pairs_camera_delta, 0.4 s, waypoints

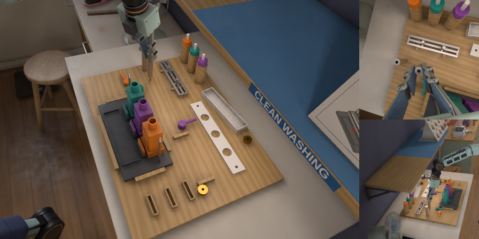R -97 -211 840, 8 44 90, 81 49 -31, 16. Base. Camera 671, 8 -62 -78

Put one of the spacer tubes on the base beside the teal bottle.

position x=-10 y=-9 z=-66 rotation rx=+1.3 ry=-12.2 rz=-15.9 grip=-7 | base forward=+0 left=+0 turn_left=+0.0
